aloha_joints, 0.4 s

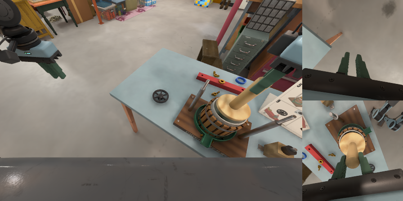R joints 145 64 -88 123 114 -104 23, 389 -287 1042, -1 0 -100, -64 77 1, 31. L joints -30 122 64 99 104 -88 32, 515 364 962, 0 1 -100, 7 100 1, 18. Torso joints 360. Base. Head 0 56. Camera 201 0 1249, 56 0 -83, 0 -100 0
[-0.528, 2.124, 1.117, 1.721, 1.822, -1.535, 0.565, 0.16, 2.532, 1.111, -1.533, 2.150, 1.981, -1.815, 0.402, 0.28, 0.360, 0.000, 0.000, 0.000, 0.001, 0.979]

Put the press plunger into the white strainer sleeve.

[-0.528, 2.124, 1.117, 1.721, 1.822, -1.535, 0.565, 0.16, 2.503, 1.124, -1.541, 2.172, 1.953, -1.792, 0.402, 0.00, 0.360, 0.000, 0.000, 0.000, -0.001, 0.979]
